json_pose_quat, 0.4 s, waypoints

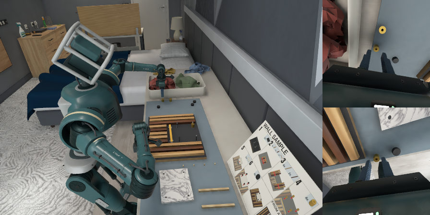R 263 -116 62, 0 0 -100, -2 -100 0, 30. L 388 561 79, 0 0 -100, -1 -100 0, 30. Base. Camera 355 -888 858, 1 85 -53, 100 -4 -5
{"right": {"position": [0.263, -0.116, 0.062], "rotation": [0.000, 1.000, -0.008, 0.002], "gripper": 0.030}, "left": {"position": [0.388, 0.561, 0.079], "rotation": [0.000, 1.000, -0.007, 0.000], "gripper": 0.030}, "base": [0.000, 0.000, 0.000]}

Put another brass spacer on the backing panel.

{"right": {"position": [0.263, -0.116, 0.032], "rotation": [0.000, 1.000, -0.008, -0.001]}, "left": {"rotation": [-0.001, 1.000, -0.010, 0.002], "gripper": 0.029}}
